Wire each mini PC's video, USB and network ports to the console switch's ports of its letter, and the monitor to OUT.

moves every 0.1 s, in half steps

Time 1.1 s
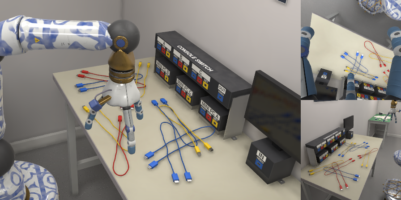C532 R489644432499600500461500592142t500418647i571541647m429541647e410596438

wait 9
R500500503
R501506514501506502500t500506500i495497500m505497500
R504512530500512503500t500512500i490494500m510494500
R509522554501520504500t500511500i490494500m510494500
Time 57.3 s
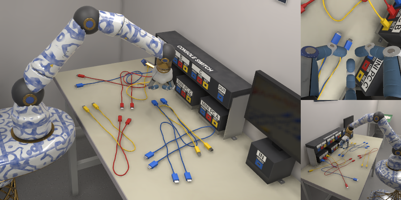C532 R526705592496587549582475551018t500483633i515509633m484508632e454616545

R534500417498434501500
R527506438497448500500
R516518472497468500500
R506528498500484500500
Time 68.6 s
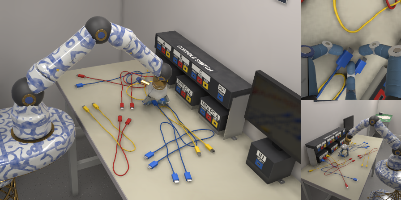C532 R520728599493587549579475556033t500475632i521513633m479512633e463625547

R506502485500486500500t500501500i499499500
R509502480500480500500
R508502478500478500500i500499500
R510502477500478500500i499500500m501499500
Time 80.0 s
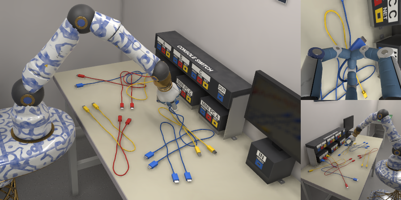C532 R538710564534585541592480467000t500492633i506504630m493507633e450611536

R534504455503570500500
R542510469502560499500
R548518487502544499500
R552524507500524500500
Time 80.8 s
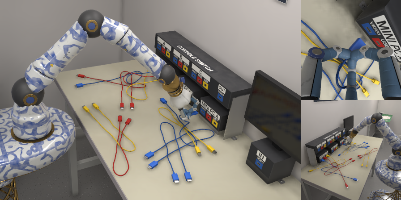C532 R556718560549584523567481428000t500492633i506504630m493507633e458620546

Ri494497496m511491491
Rt500508494m510492491
Rm510491491
hold
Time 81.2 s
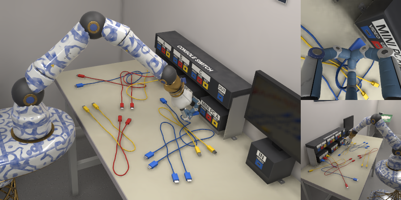C532 R557718561549584523567481428000t500492633i506504630m493506634e459621547

R502500503
R507500505
R508500507
R508500507
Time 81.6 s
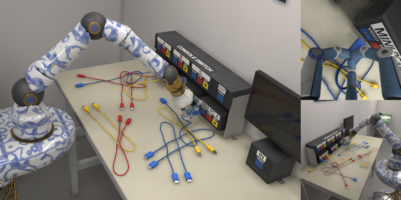C532 R559718562549584523567481428000t500492633i506504630m493506634e459621547

R509502505
R510504503
R511504501
R511502501
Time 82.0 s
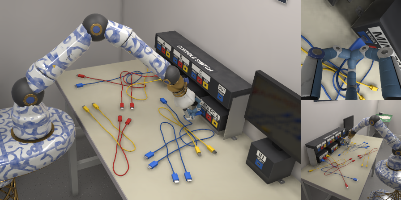C532 R561719563549584523567481428000t500492633i506504630m493506634e461623548

R510500503502500499500
R510500503503498500500
R511500504506498501500t500509494i493496495m512491490
R514500504t500510493i492495494m513490489
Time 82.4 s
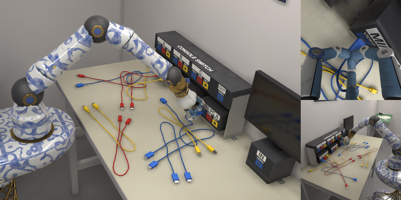C532 R562719563548584525567483428000t500492633i506503630m493506634e462624547

R515498506503500500500t500512492i491495493m515490487
R517500509
R520500509
R523502510
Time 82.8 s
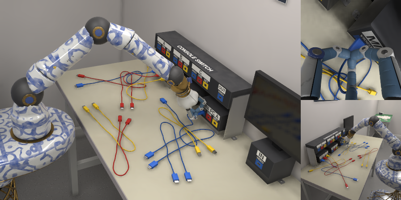C532 R563719563547584526568484428000t500492633i506503630m493506634e463626547

R519502508
R525500509
R529500510
R504504502500500500500
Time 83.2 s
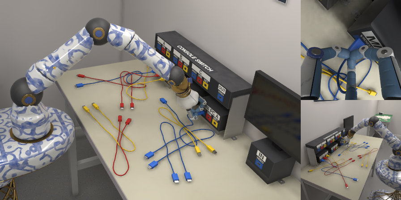C532 R564719563547584526568484428000t500491633i506502629m493505633e464627548

R502502503
hold
hold
hold
hold
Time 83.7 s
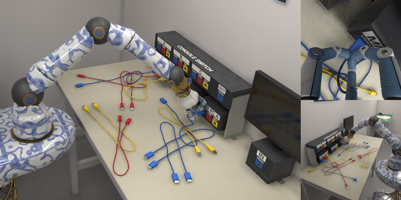C532 R563719563547584526568484428000t500492633i506503630m493506634e464626547

R505500503502500499500
R504500502t500508494i494497495m511492490
R499500498t500500497i501501499m501497495
R491496495t500493499i508505502m493501498
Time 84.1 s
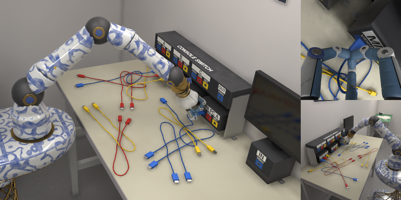C532 R563719563548584527568484428001t500491632i507504629m493507633e463625547

R478488489t500491500i509505503m492502499
R466476483t500492501m491503500
R455462475m493503501
R445452472500494500500t500499500m497501501
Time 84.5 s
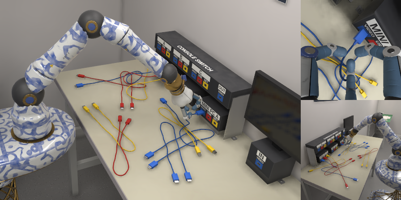C532 R555713559548584527568484429019t500482632i515508632m484509632e458619544

R444456491496468501500m500500501
R456468515493438501500
R469482532491422502500m502500500
R477490541493414501500m501500500
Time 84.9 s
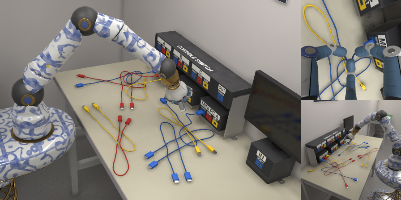C532 R546707563533585541592481466019t500482632i515508633m485509633e454614537

R480494546492412499500
R483494546493410498500
R482494548495410497500
R480494546495412497500
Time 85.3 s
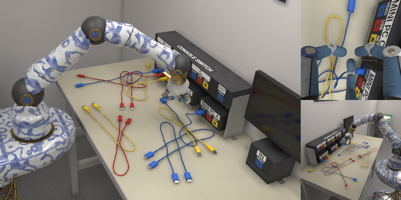C532 R541705573504587549593478530019t500482632i515508633m485509633e462621536

R480494549495412494500
R483496549498416494500
R491504550498428494500
R500512548499442496500
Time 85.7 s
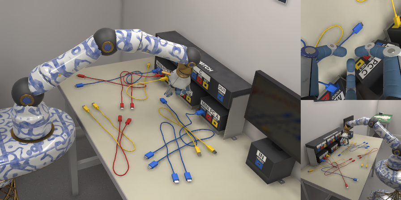C532 R538705584482589542560476576019t500482632i515508633m485509633e471632539

R509520544499466498500
R518524532500488500500
R514514517
R505504506
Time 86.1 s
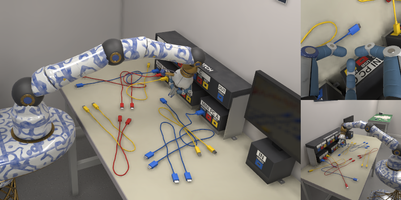C532 R541709589477589540552476582019t500482632i515508633m485509633e476643544

hold
R500500500
hold
hold
R493510508t500494500i505503500m495503500
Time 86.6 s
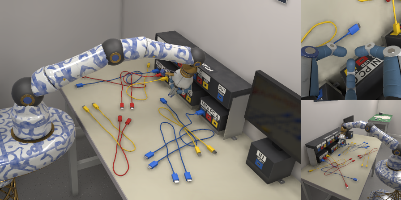C532 R541709589478589540553476582019t500482632i515508633m485509633e476643544

R486524518501500502500
R475538530i504503500m496502500
R467548536502500503500e489490519
R467550539504500502500e491494520
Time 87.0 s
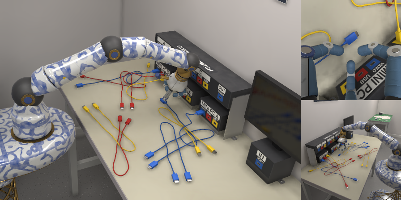C532 R535718596476588542553476581030t500477632i520511633m480511633e475642546

R470548536504502502500
R479536525
R487524516501500502500
R492520509
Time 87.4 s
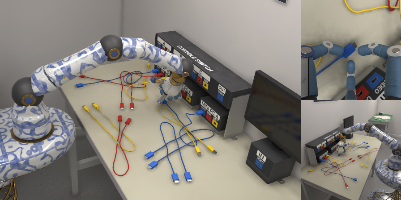C532 R531725601475587543554475581030t500476632i520512633m480511633e474642549

R495518507
R495514507
R497514505
hold
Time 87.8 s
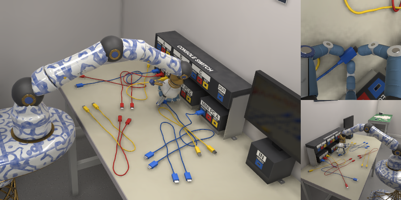C532 R530728602475587543554475581030t500477632i520512633m480512633e475643550

hold
Rt500500501
hold
Rm499500500
R505504493
R510504487
R514502479
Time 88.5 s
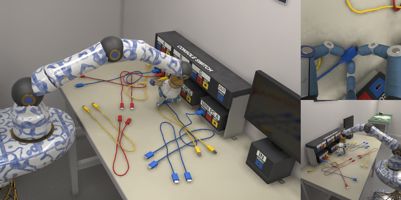C532 R531728601475587543554475581029t500478632i520512633m481512632e475644549

R513502477
R513502477
R511502481t500502501i498499500m501498501
R508504488t500504501i496497500m504497501
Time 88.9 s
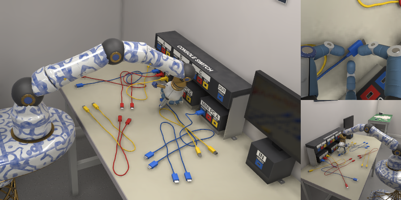C532 R533728597475587543554475581028t500479632i520511633m481512632e476645547

R502504496t500504500m504497500
R500504500t500501499i497498498m502498498
R500504503t500505497i492496495m507495495
R500506503t500509495i488494492m511493492
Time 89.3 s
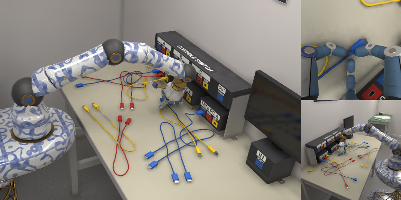C532 R533728597475587543554475581018t500482631i515508631m485508631e476645547

R500506503t500510495i489494493m511494493
Rt500497503i504502504m496503504
R500502500t500493505
Rt500491506m492505506
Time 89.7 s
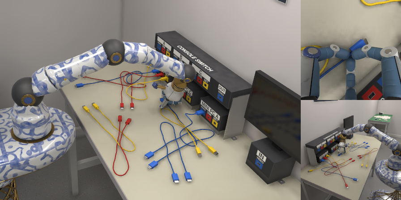C532 R533729597475587543554475581009t500487630i511506629m489507630e476645547

Rt500492505i505503504m495503504
R500500500t500493504i504503502
Rt500493504i503502502m496502503
Ri501501501
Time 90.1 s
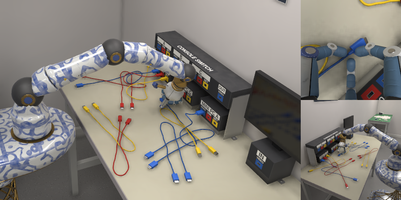C532 R533728597475587543553475581019t500483632i516509633m486509633e476645547

Rt500494503i499500499
Ri499499499m497501501
Rt500495503
R499506498m497501501
R499510498t500497503i499499500m499500501
R499512498t500504501i496498500m504497500
Rt500504500
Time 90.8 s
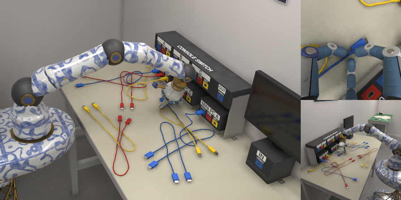C532 R533729597475587543554475581015t500484632i513508633m487509633e476645547

Rt500504500i496498500m504496500
Rt500504500i496497500m504497500
Rt500504500m504497500
Rt500504501m505497500
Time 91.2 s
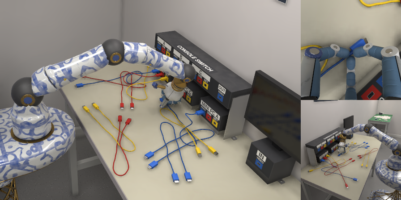C532 R533729597475587544553475581007t500489632i513506632m491505633e476645547

Rt500504501i496498501m505497500
Rt500505500m502499500
Rt500500499m500500499
Rt500504497i497499499m505497496
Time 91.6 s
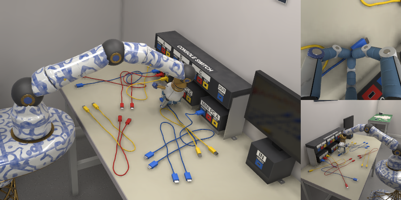C532 R533729597475586544554475581003t500491633i509505631m493505633e476645547

Rt500505497i497499498m507495495
hold
Ri498499499m507494495
Rt500505497i498499499m508494495
Ri497498498m509493494
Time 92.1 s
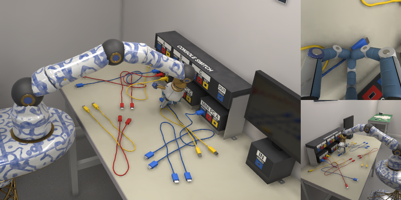C532 R533729597475587543554475581001t500492632i508504630m494506633e476645547

hold
Rt500506496i496498497m510492493
hold
R501504502t500508495i495497496m511492491
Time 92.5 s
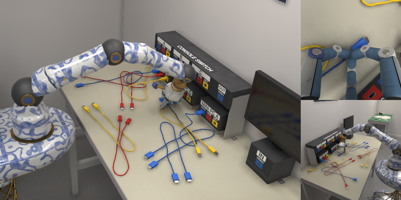C532 R533729597475587543554475581001t500492632i507504630m494505633e476645547

R501498502
R502490499t500509494i493497495m512491490
R502478496i493496495m513491490
R502464493t500507495i495498497m511492492
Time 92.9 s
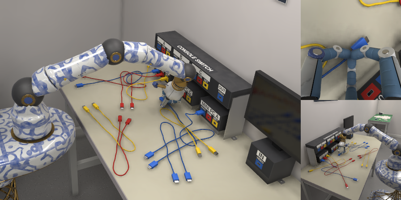C532 R533727597475587543554475581000t500492633i507504630m494506633e476644547

R505456491i496498497m510492492
R505458491i495497496m511491491
R505464491t500508495
R502478493
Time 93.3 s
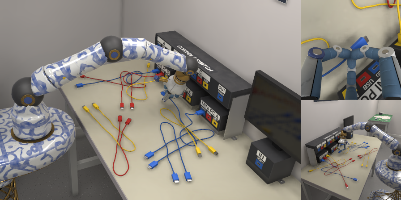C532 R534718595475587543554475581000t500492633i507504630m494505633e475641545

R500492497t500507495
Rt500505496i497499498m508493494
hold
hold
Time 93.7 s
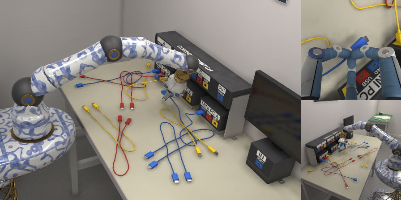C532 R534717594475587543554475581000t500492633i507504630m494505634e475641545

R495488497i497499498
R487472493
R472448487
R459426481500502500500
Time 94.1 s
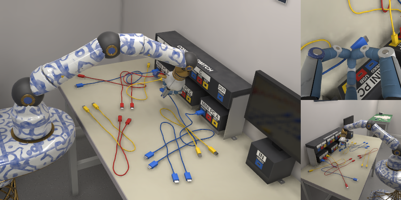C532 R532712593475587543554475581000t500492633i507504630m494505634e472635544

R447418494501516502500
R440422514501536502500t500506496m509493493
R441438544501554502500m508493494
R447460568501568502500m509493493
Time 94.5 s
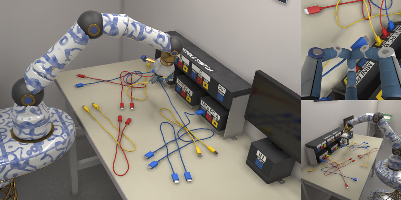C532 R520696596486586549571474566000t500492633i507504630m494505634e456616542

R452474581503578500500t500507495i495498497m511492492
R455476584503580500500t500508494i494497495m512491490
R453476583504578499500t500509493i492496494m513491489
R455476584504578499500t500511492i491495493m514490487
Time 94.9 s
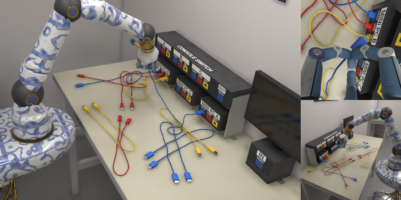C532 R511691614515585550595474516000t500492633i507504630m494505634e436605546

R453476586502578499500m515489487
R451476590502578499500i490495493
R454478590503578498500
R459478586502576496500t500511492i490495492m515489486
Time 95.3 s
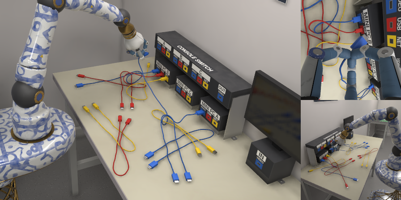C532 R502687631540585535589474462000t500492633i507503631m494505634e420604559

R475482581501568494500
R493490575499556496500
R516502559500536497500
R538512544500518497500
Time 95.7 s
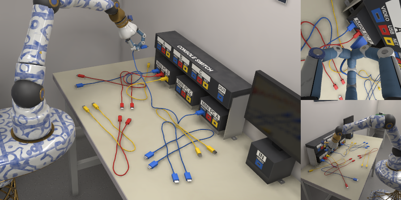C532 R500685646552584516566472430000t500493633i507503631m494505634e413614578

R545518531
R541518523
R527510514500500500500m515489487
Rt500508494i493497495m512491490
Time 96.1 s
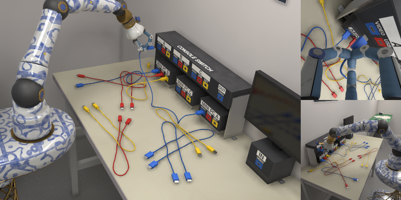C532 R509688651553584515564472428000t500493633i507503631m494505634e419622585

hold
R500498497
hold
hold
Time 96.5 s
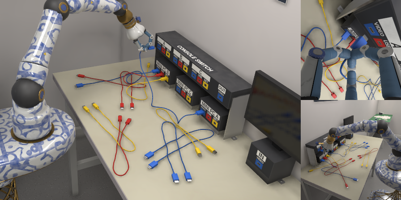C532 R509688651553584515564472428000t500492633i507503631m494505634e420622585

R501500502
R505498503
R507496505
R508496504
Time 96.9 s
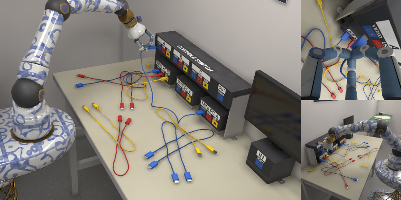C532 R510687652553583515564472428000t500492633i507503631m494505634e420622585

R508498504
R509500505
R509500505
R510502503
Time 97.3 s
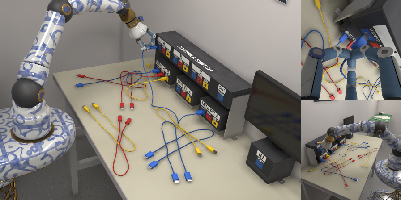C532 R512687653553583515564472429000t500492633i507503631m494505634e422624586

R508502501
R508502501
R510502503503498500500
R511500501507496502500
